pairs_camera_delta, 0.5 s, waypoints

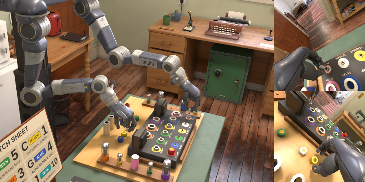R -57 165 1534, -6 88 47, 97 16 -18, 38, tips 15 20 125, 24 74 125, 6 73 125, -10 40 66, -21 39 60. L 252 84 1617, -6 88 47, -97 -16 17, 5, tips 15 -37 124, 24 -59 125, 6 -55 125, -10 -41 57, -22 -42 51. Base. Camera 1754, 6 -89 -46

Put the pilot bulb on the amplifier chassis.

R: position x=+0 y=+0 z=+0 grip=-1 thumb thumb_x=+0 thumb_y=+0 thumb_z=+0 index index_x=+0 index_y=+0 index_z=+0 middle middle_x=+0 middle_y=+0 middle_z=+0 ring ring_x=+0 ring_y=+0 ring_z=+0 little little_x=+0 little_y=+0 little_z=-1 | L: position x=+1 y=+4 z=+0 rotation rx=-0.3 ry=+0.9 rz=+0.1 grip=-5 thumb thumb_x=+1 thumb_y=-11 thumb_z=-4 index index_x=-1 index_y=+7 index_z=-2 middle middle_x=+0 middle_y=+4 middle_z=-2 ring ring_x=-1 ring_y=-1 ring_z=-1 little little_x=+1 little_y=+1 little_z=+0 | base forward=+0 left=+0 turn_left=+0.0
